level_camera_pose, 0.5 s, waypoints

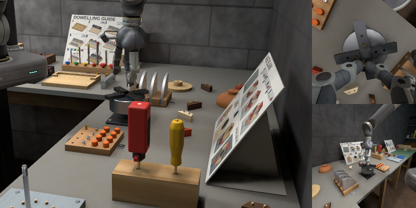R -79 321 1200, -2 100 4, -31 -4 95, 1, tips 0 -13 175, 30 98 176, 0 11 178, -30 95 175. Camera 478, 1 33 95, 100 -3 0
R480580550498600504469496595001t500500500i500500500m500500500r500500500

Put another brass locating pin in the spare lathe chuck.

R483584554498600505470495595000t500508497m500486494
